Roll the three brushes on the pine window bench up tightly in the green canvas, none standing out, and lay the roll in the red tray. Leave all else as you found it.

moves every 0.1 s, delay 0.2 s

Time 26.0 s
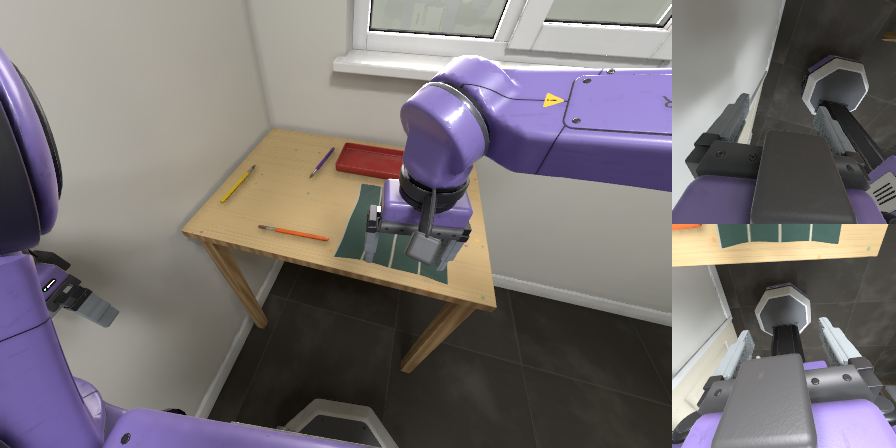C548 R526580303500600500599500486094e594515255 L392605291500600500599500486094e461508266

hold
L500500501500501500500
L501501505498504500500
L503502514496510501500
L506503525494518502500e497502508
L510505537492525502500e495502510
L518508548491532502500e493503512
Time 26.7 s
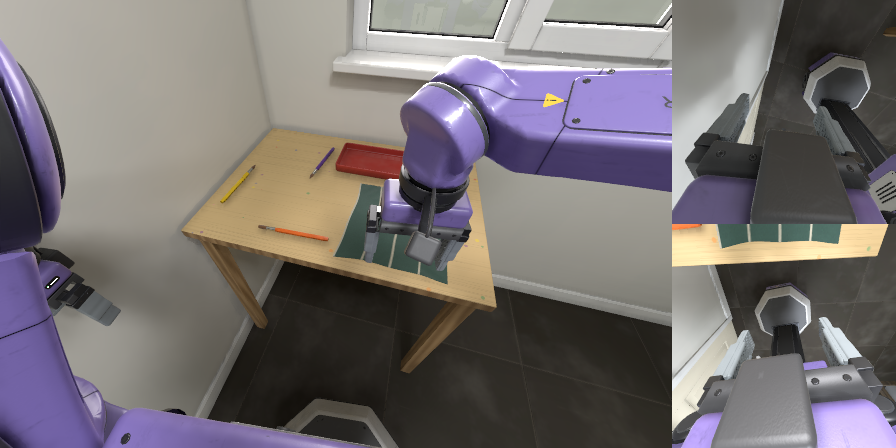C548 R526580303500600500599500486094e594515255 L393606294499600497598500479094e461509269

L528512558491538501500e493505516
L541514566492544500500e493506517
L555516572493547499500e493507518
L570517574496548497500e492507518
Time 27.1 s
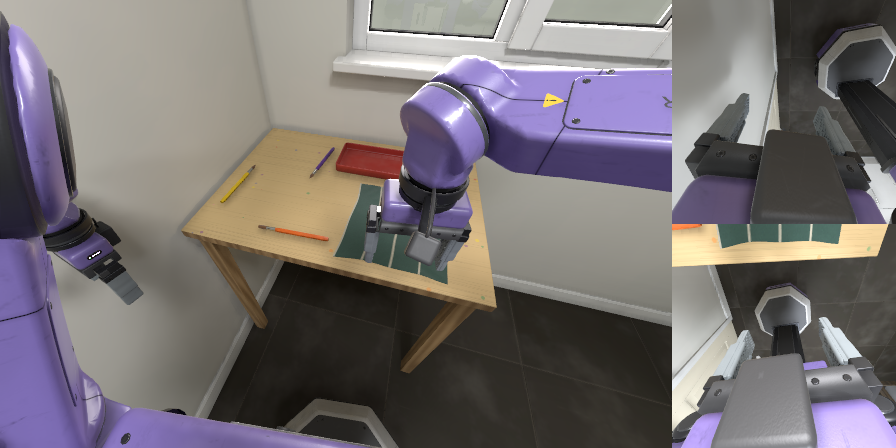C548 R526580303500600500599500486094e594515255 L402609315493599486577497437094e459511274

L583515571498548495500e492507517
L593512565501546493500e492507515
L598506556504543492500e493507513
L597500546505538491500e493506511
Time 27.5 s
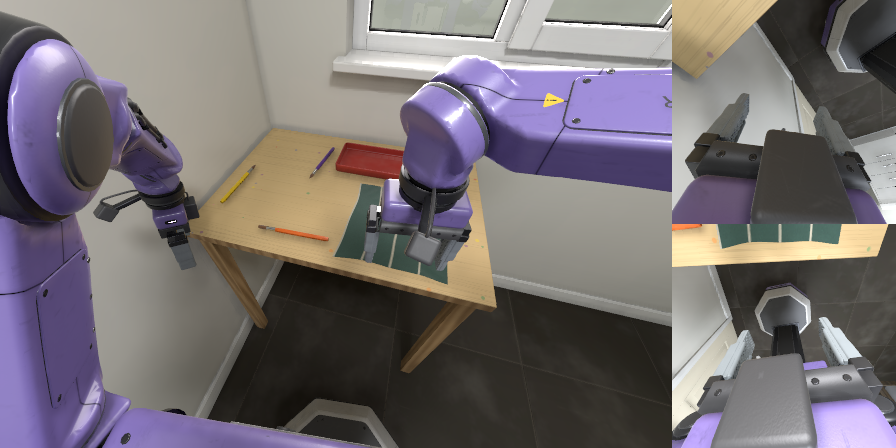C549 R526580303500600500599500486094e594515254 L425614337488598486536491407094e456514280

L589494536506532490500e494505510
L576491527506526491500e494504508
L560491519506519492500e495502506
L540493511504513494500
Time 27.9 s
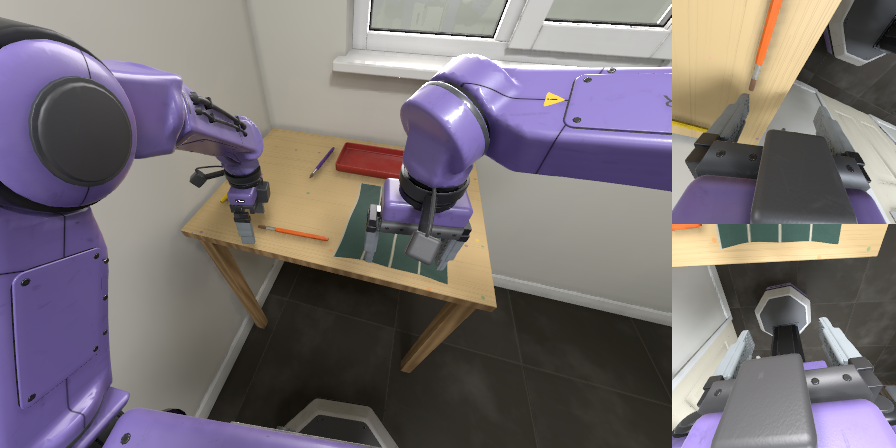C549 R526580303500600500599500486094e594515254 L458614352494600495491494401094e455516284

L521495506
L508498502
hold
hold
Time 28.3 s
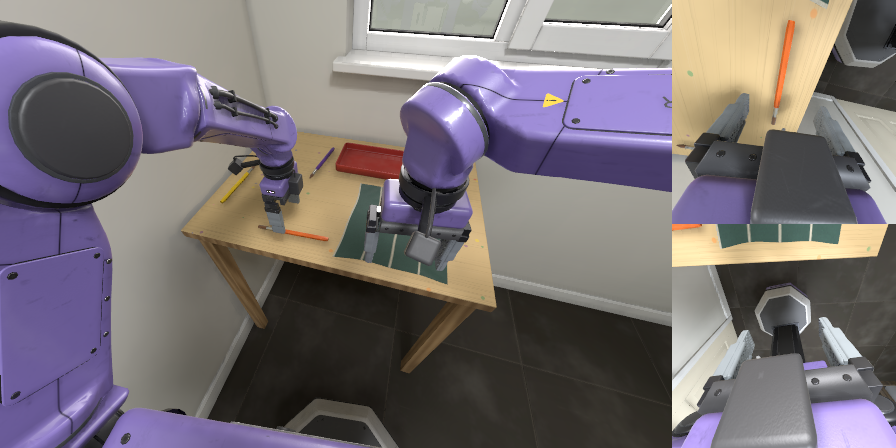C548 R526580303500600500599500486094e594515255 L471612356499600500476500403094e454516285

hold
R500500500500500500460 L499510501500500500460
R500500500500504500460 L499520502500500500460
R500500500500522500460e504504504 L498530503500500500460
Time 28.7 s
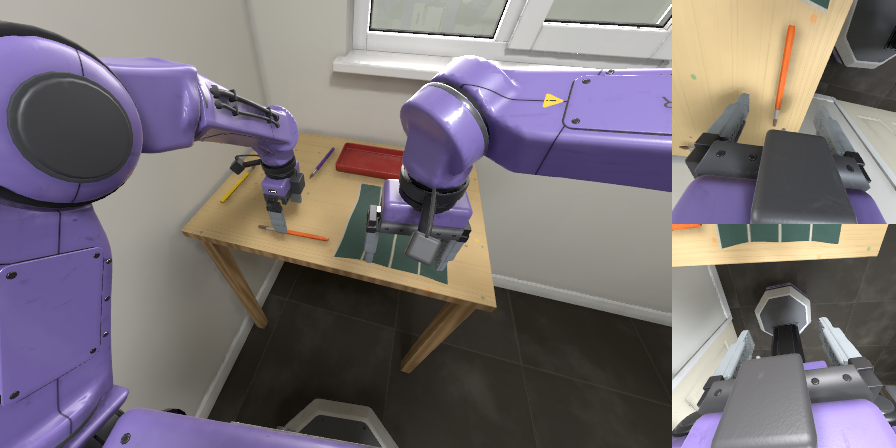C548 R526580303500600500599500486076e594515255 L471613356500600500476500403094e454516286

R500500500500542500470 L498533503501500500472
R500500500500557500500 L499532502
R500500500500562500500e500500500 L500527501
R500500499500564500500 L499522500
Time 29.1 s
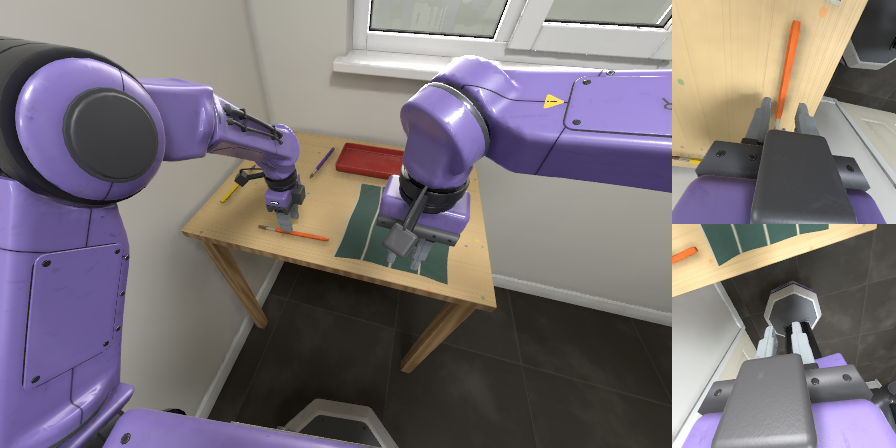C549 R526580303500600500585500448024e594516255 L471624357500600500476500403036e455521290

R500500500500564500500e501501501 L500519500
R500500500500564500500 L500513500
R500500500500564500500e500500500 L500508500500500500464
R500499500500564500500e502502502
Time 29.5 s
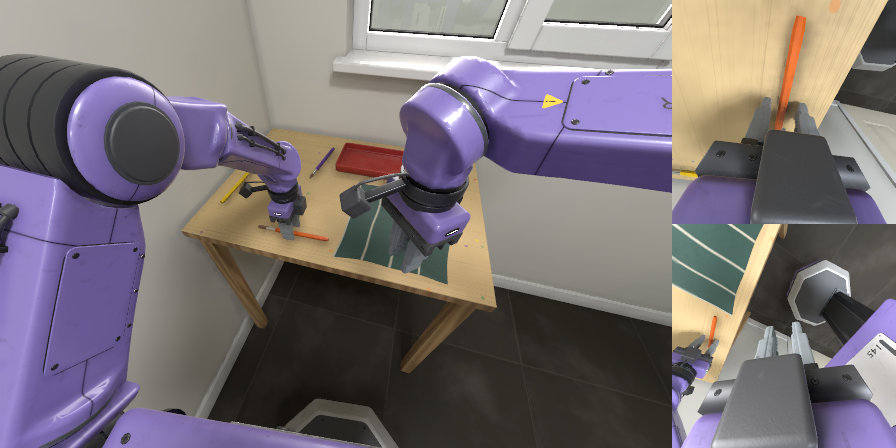C549 R526580303500600500524500403024e594515255 L471631357500600500476500403036e456524293

R500499500500564501500
R500500500500564501500e501501500
R500500500500563500500e500500499
R500500499500563500500
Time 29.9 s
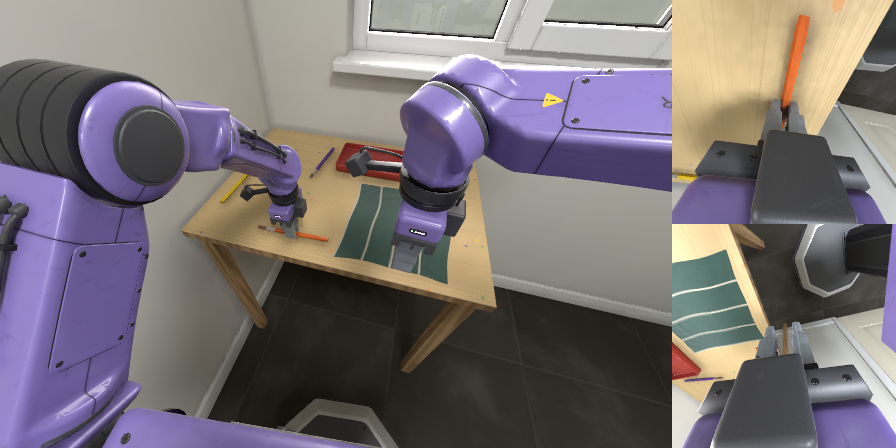C549 R526580303499600500448500415024e594515255 L471632358500600500476500403012e456524294

R500500500500564500500e500500500
R500500500500564500500
R500500500500564500500e501501502
R500500500500564500500e501501502
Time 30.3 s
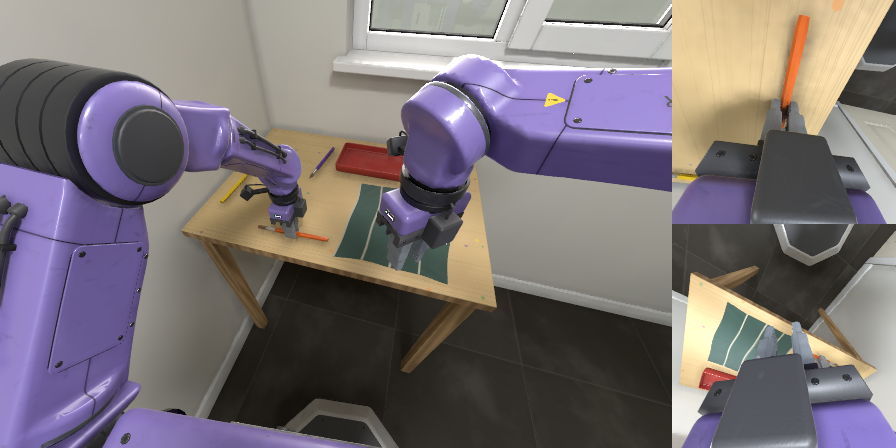C548 R526580303500600500401500485024e594515255 L471632358500600500476500403012e456524294

R500500499500564500500
R500500500500564500500e500501501
R500500500500560500500
R500500500500542500500
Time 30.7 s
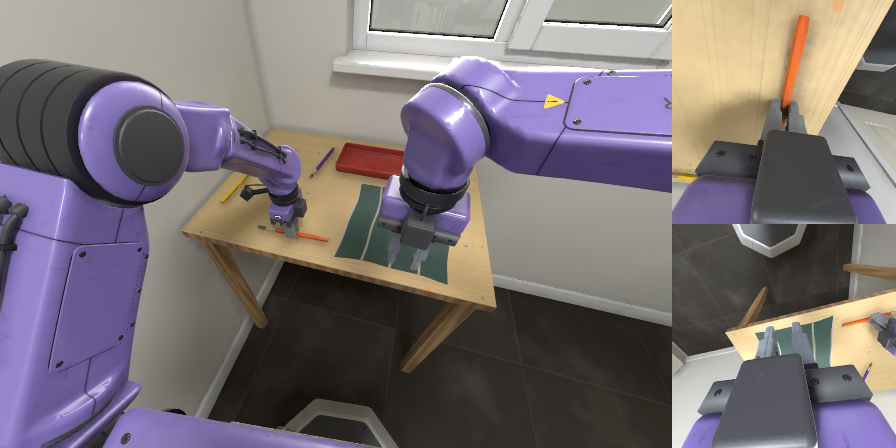C548 R526580303500600501414500552024e594515254 L471632358500600500476500403012e456524294

R500500500
hold
hold
hold
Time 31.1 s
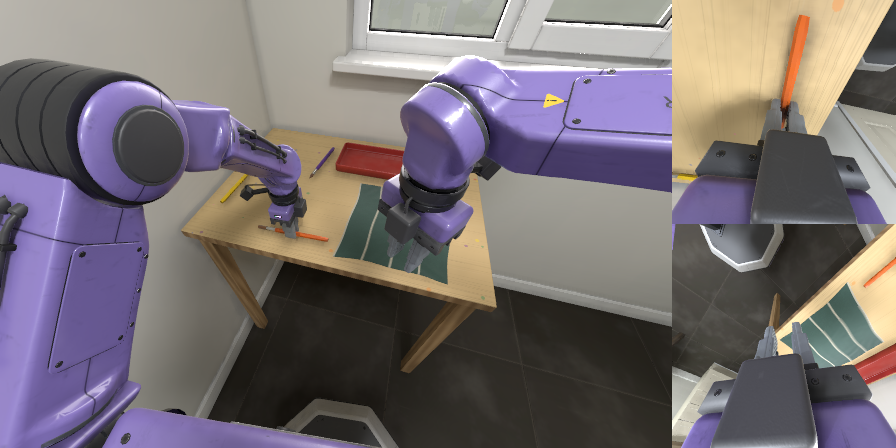C548 R526580303500600501439499579024e594515254 L471632358500600500476500403012e456524294

R511505502500505500500 L500489500
R522511505500511500500 L501478500
R534517507500516500500 L503463499
R541520509500519500500 L509456497500501500500
R544522509500521500500e530520495 L526461492
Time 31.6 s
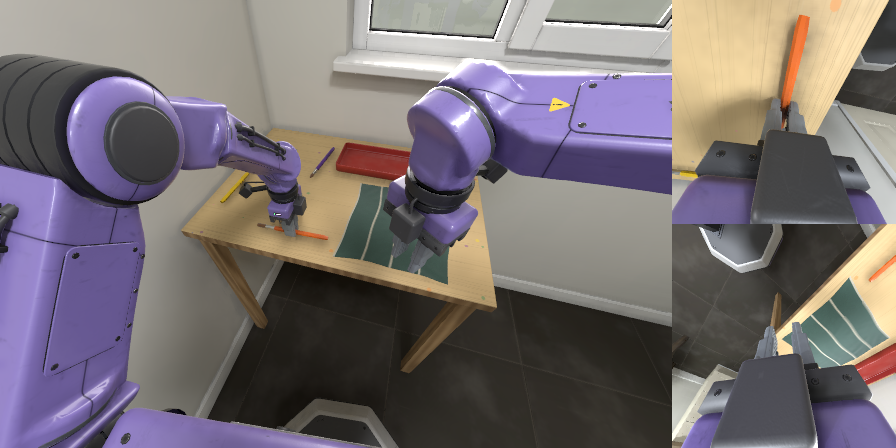C549 R531583304500600501445500584024e598516253 L471627357500600501476501403012e455521291

R544522510500521500500e531523496 L543473487499501500500
R545523510500521500500 L556486483499502500500
R546523511500521500500 L562494482e516502496
R545522510500522499500 L563498482e508505503
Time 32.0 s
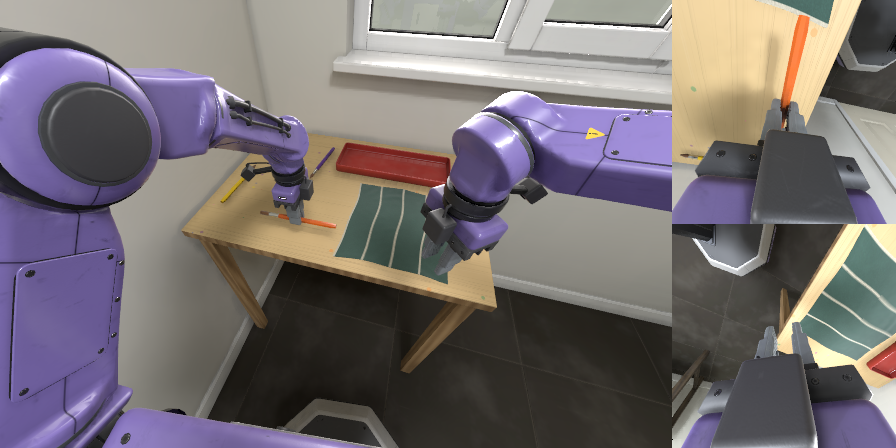C548 R548591308499600500471499596024e608523250 L483614354500600501475500403012e460517285

R544522510500522499500 L563498482500501499500e507507506
R543522510500521499500 L562498482500502499500e509510508
R544522510500521499500 L563499482e511513510
R545522511500521499500 L564499481e511517514
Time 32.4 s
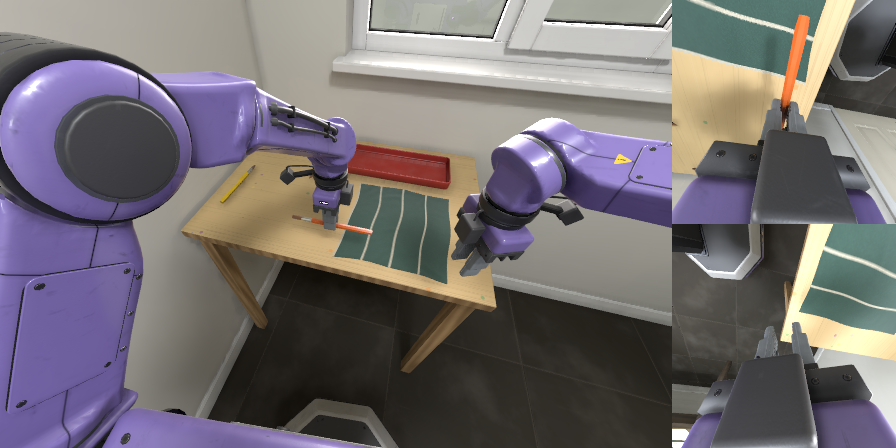C548 R562598311499600500494500600024e616529247 L503614348500600500473500404012e463520286

R544522511500521499500 L562501482500501499500e513521516
R538519509500519499500 L556508484500501499500e514526518
R531515507500515500500 L547518487500502499500e513530520
R519509504500509500500 L531526491e508528519
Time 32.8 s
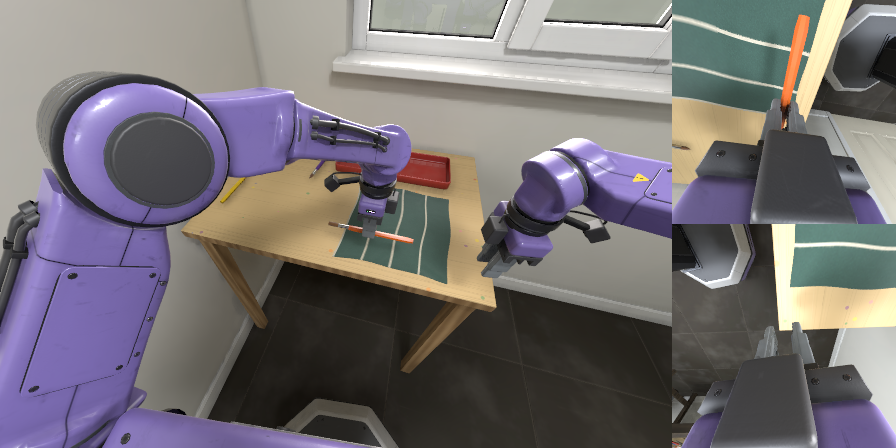C548 R577606315500600500519500598024e620534244 L525614342500600500472500404012e468527291

L515528496e503523517
L504521499e499513511
Le499506506
hold
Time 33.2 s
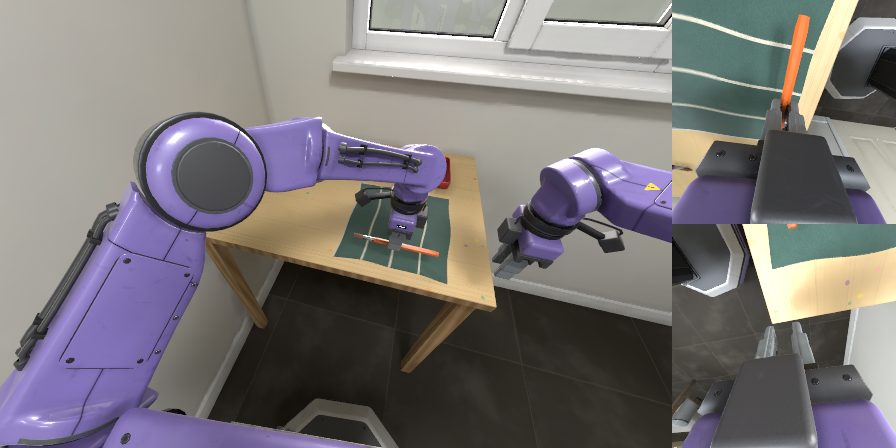C549 R584609316499600500530500595024e621536243 L535623339500600500470500405012e470535297

hold
hold
L500507500
L500514500
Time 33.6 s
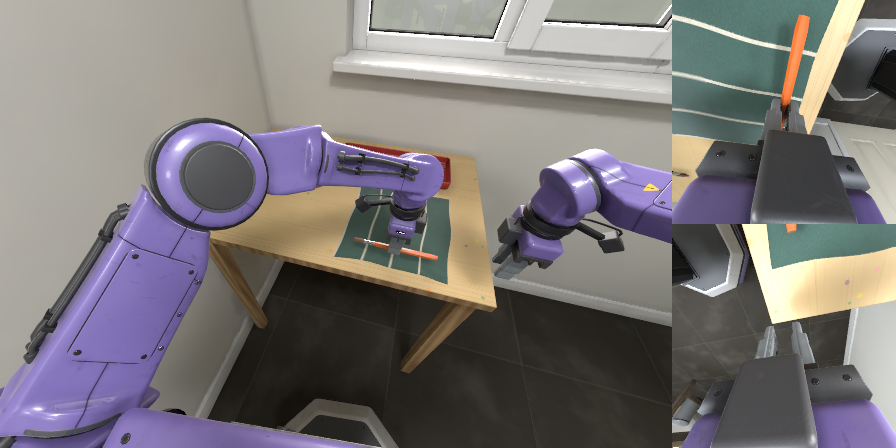C548 R584610316500600500530500596024e621536243 L536624339500600500470500405012e470536297

R500500500 L500519500
L500517500e500510507
L500513500e497509507
L500507500500500500510e496507506
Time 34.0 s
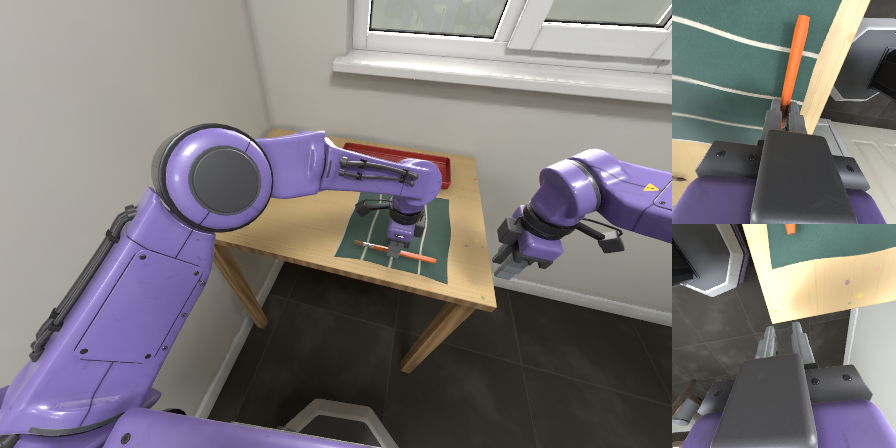C548 R584609316500600500530500596024e621536243 L536628339500600500470500405012e471538299

L499503500500500500507e497504504
hold
hold
hold
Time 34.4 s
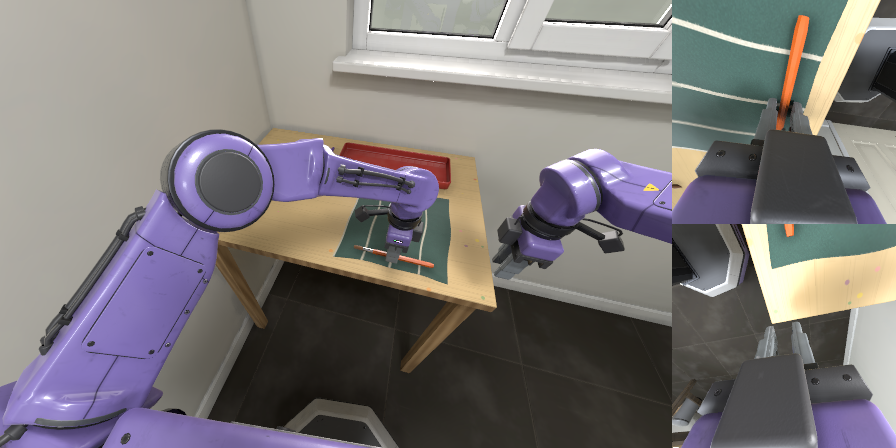C549 R584610316500600500530500596024e621536243 L536631339500600500470500405019e470540300

hold
R487500494500497500500 L500488500
R473500487500493500500 L500476500500498500500
R457499478500489500500 L500463500500492500500
R449499474500487500500 L497458500500485500515
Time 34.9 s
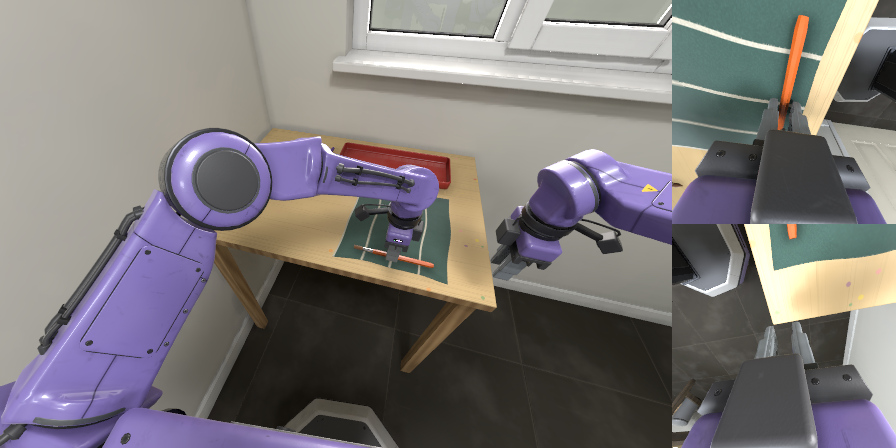C549 R580610314500600500526500596024e621536243 L535628339500600500471500404019e469539299

R453500475500487500500 L491459504500480500500
R462500480500490500500 L483465509500479500500
R477500488500494500500 L472477516500478500500
L463487522500478500500
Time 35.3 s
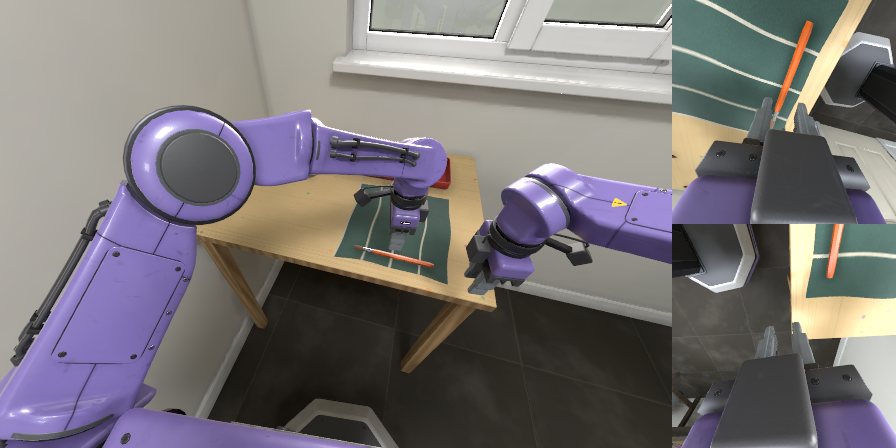C548 R564610306501600500512500599024e618532246 L533614340500600500491501400034e467531296

L457495525499478500500
L453499527499479500500
L452500527500479500500
L451500528500479500500
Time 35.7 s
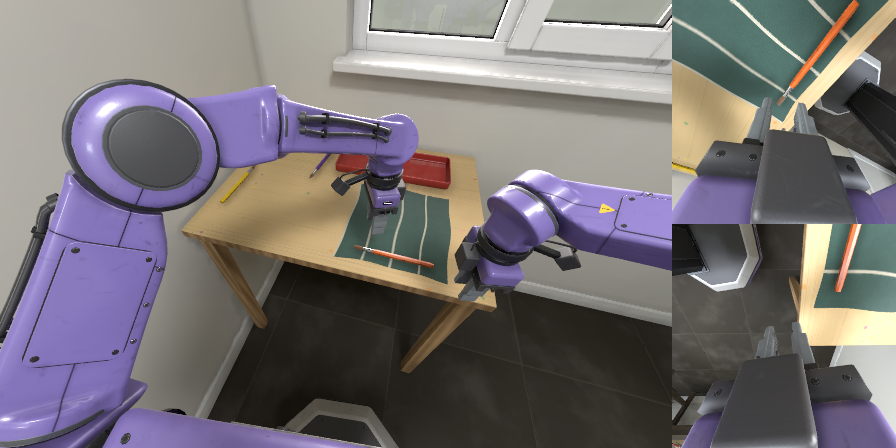C549 R561610305500600500510500600024e617532247 L517610349501600500521500402034e459528296

L451500528500478501500
L451500528500478501500e478501506
L452500528500478501500
L451500528500479500500
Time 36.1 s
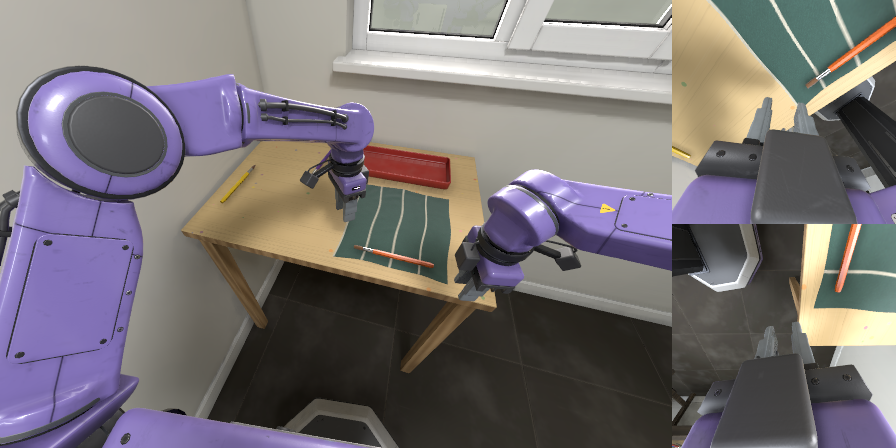C548 R561610305500600500510500600024e617532247 L502610358500600500543500410034e451527297

L451500528500479500500
L452500527500479500500
L452500527500478500500
L451500528500478500500
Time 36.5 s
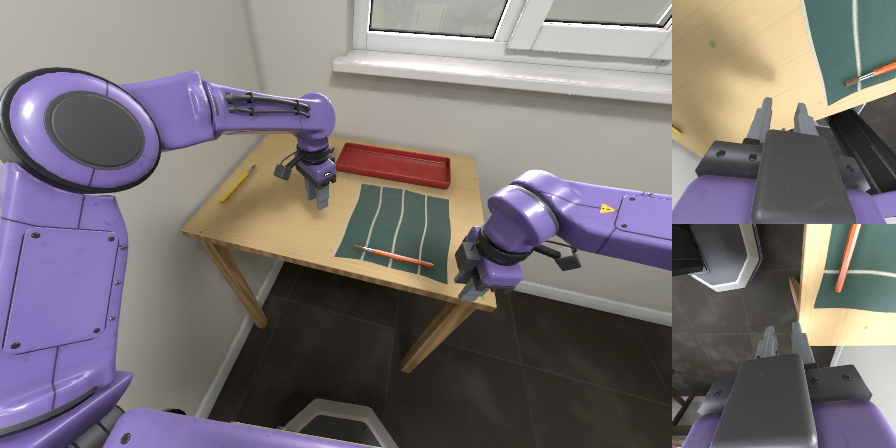C548 R561610305500600500510500600024e618532247 L485610368501600500565500424034e444528300

L451500528500478500500
L451500528500479500500
L452500527500479501500
L452500528500479501500
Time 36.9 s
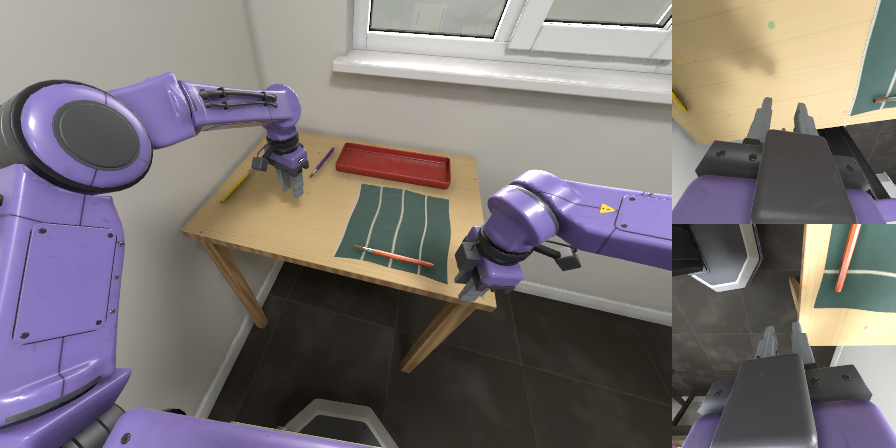C548 R561610305500600500510500600024e618532247 L467610378501600500583499445034e439532303

L452500528501478501500
L453500527501479500500
L459500523501482500500
L468500518500486500500
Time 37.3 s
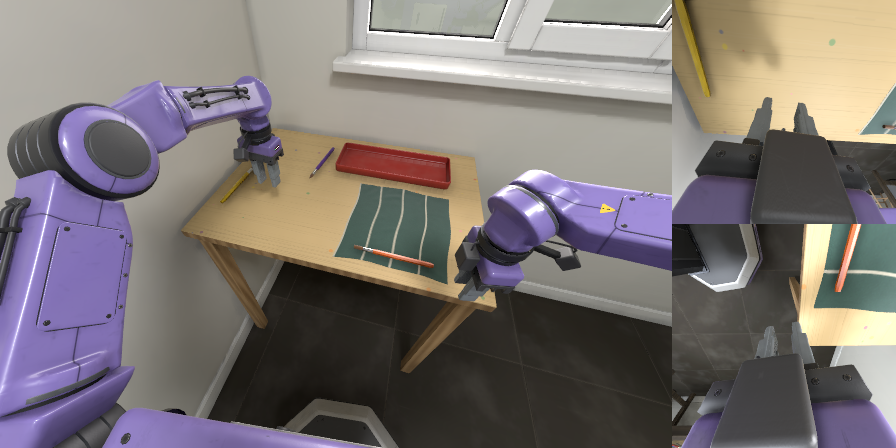C549 R561610305500600500510500600024e617532247 L450610388500600500595500468034e436539307

R500500499 L481500511500491500500
L491500505
hold
hold
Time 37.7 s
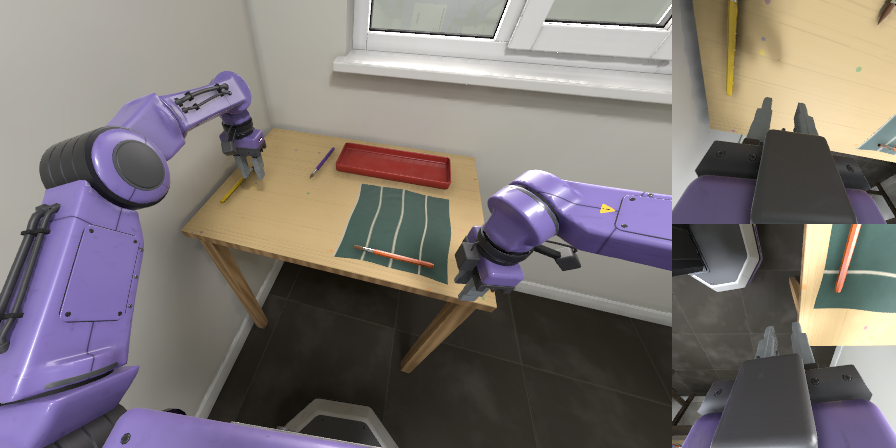C549 R561610304500600500510500600024e618532246 L442611393501600500598499481034e434545310

hold
B501500499
B509500493
B522500482
B537499471
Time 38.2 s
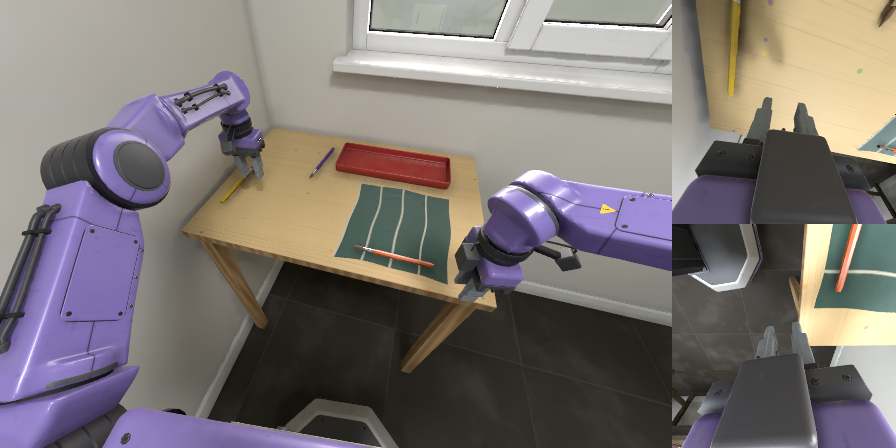C548 R561609305500600500510500600024e618532247 L442610393501600500598499481034e435545311

L503503504 B549498461
R502502503 L503503504 B556498457
B556498457
B551498460
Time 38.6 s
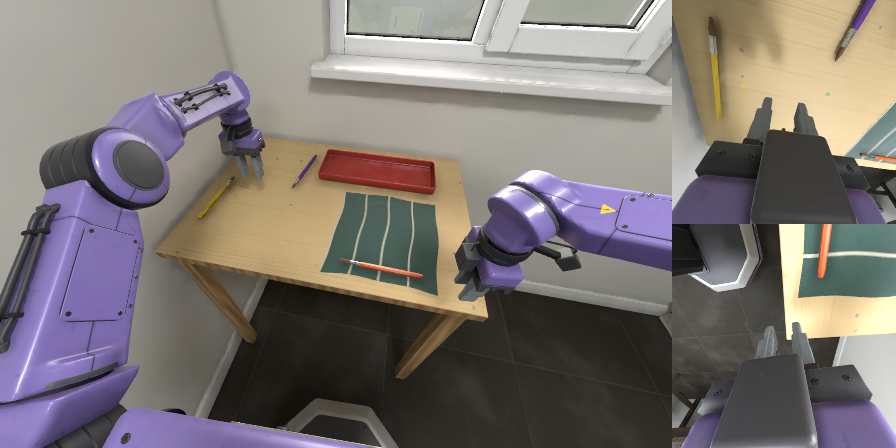C548 R561610304500600500510500600024e619532248 L442611393501600500598499481034e436545314

B541499467
R500499498 B527499479
B512500491
R498498497 L497497496
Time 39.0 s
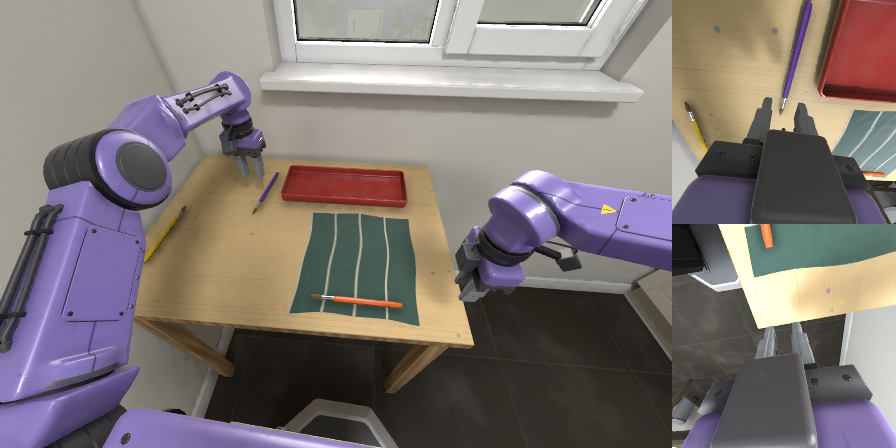C549 R561610304500600500510500600024e617532245 L442611393500600500598500481034e435545310

hold
hold
hold
hold
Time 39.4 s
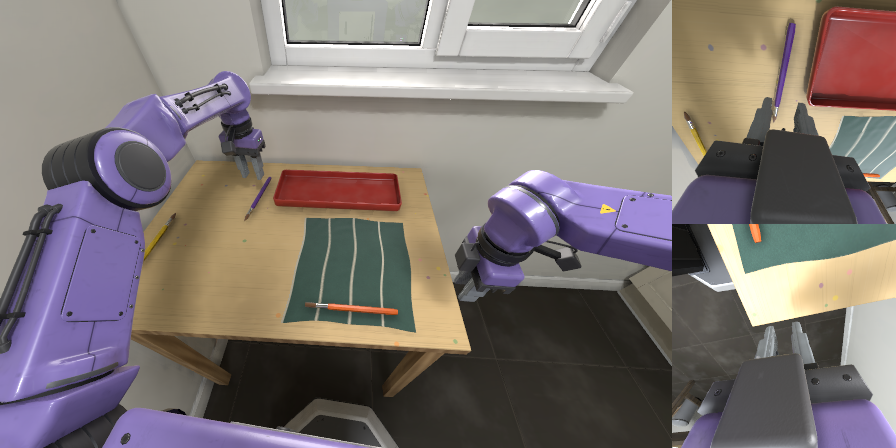C548 R561609305500600500510500600024e618532247 L442610393501600500598499481034e434545311

hold
L500499499
hold
hold
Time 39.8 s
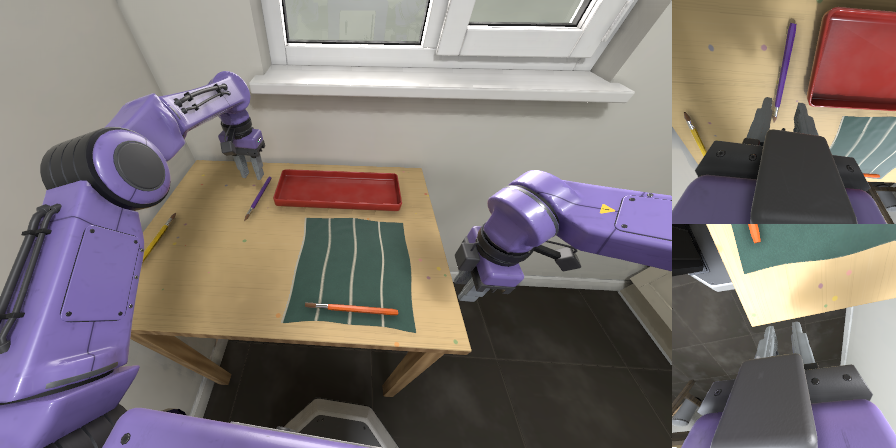C548 R561610304500600500510500600024e617532247 L442611393501600500598499481034e434545310

L499511499500500500503
L498521498
L497528498
L498527499500500501500
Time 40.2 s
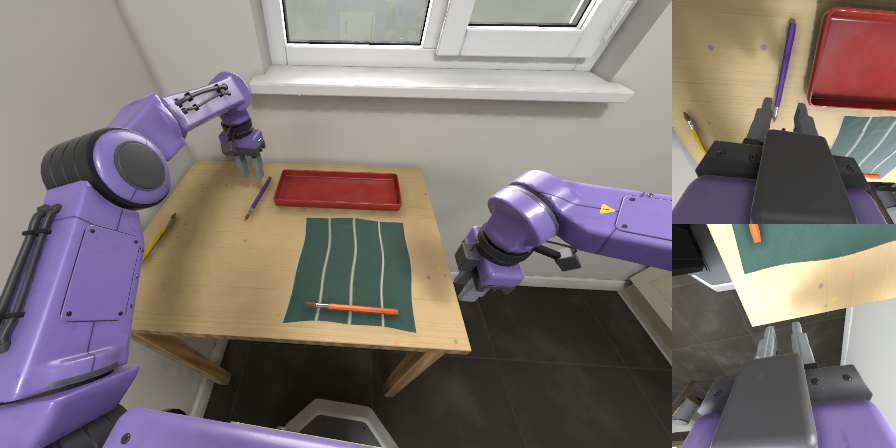C548 R561610304500600500510500600024e617532247 L442612393501600500598499481037e434546310

L500518500
hold
hold
hold
